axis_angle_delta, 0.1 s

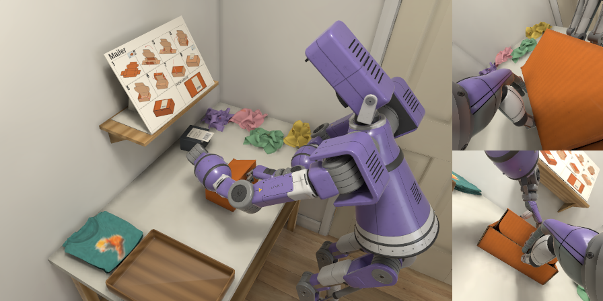R 415 78 852, 45 4 -89, 89 9 45, 4, tips 15 37 124, 21 56 125, 4 56 126, -13 57 122. L 578 101 832, 0 -3 -100, -14 99 -3, 60, tips 15 -9 124, 21 -85 125, 4 -84 126, -12 -85 122. Base. Camera -99 953 1875, 46 -62 -64, -80 -60 1

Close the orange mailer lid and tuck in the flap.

right position: -0.1 0.0 -0.2; rotation: -0.05 1.00 -0.01 4.0; gripper: 0.6; thumb: 0.0 -0.1 0.0; index: 0.0 0.0 0.0; middle: -0.1 0.4 0.1; ring: 0.0 0.0 0.0
left position: -0.1 0.0 0.0; rotation: -0.49 -0.04 -0.87 0.3; gripper: 6.1; thumb: 0.1 0.1 0.0; index: 0.1 0.0 0.0; ring: 0.0 0.0 0.0
base: 0.0 0.0 0.0
